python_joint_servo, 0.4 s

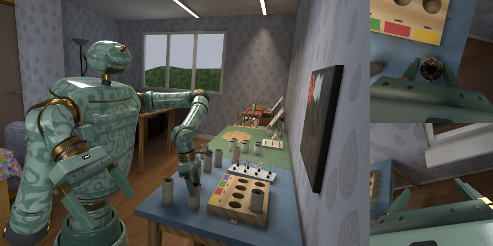R joints 32 31 30 137 150 164 111, 455 -408 242, 71 1 -70, 0 -100 -1, 110. L joints 112 15 -116 108 96 -78 120, 486 35 76, 30 0 -95, -1 -100 -1, 55. Torso joints 256. Base. Camera 730 -740 502, -36 91 -20, 93 37 5
right.servo_j([0.550, 0.533, 0.520, 2.388, 2.613, 2.867, 1.938])
right.gripper.move(0.110)
left.servo_j([1.950, 0.255, -2.030, 1.887, 1.670, -1.365, 2.091])
left.gripper.move(0.055)
torso.move(0.256)
base.move(0.000, 0.000, 0.000)

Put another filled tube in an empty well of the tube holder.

left.servo_j([1.943, 0.254, -2.032, 1.887, 1.659, -1.362, 2.095])
